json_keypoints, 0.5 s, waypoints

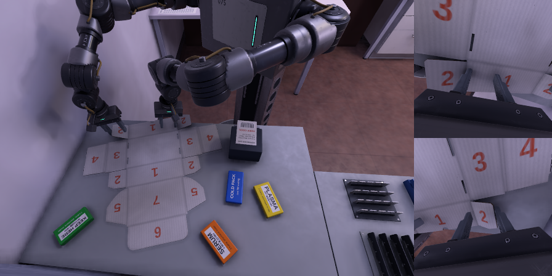R 617 -231 43, -7 5 -100, 80 -59 -9, 50. L 443 -104 21, 16 -11 -98, 79 -58 20, 48. Base. Camera 708 416 701, -39 -41 -82, -68 74 -5
{"right": {"points": [625.3, -237.3, 162.5, 588.7, -210.8, 46.1, 644.5, -252.1, 39.9]}, "left": {"points": [423.0, -90.7, 138.2, 469.7, -124.1, 27.5, 415.5, -84.6, 13.8]}, "base": [0.0, 0.0, 0.000]}

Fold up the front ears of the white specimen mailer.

{"right": {"points": [596.4, -215.6, 175.9, 552.9, -184.6, 63.2, 607.1, -224.1, 51.9]}, "left": {"points": [424.0, -90.9, 134.8, 471.3, -125.3, 24.6, 417.5, -86.2, 10.3]}, "base": [-0.1, 0.0, 0.000]}
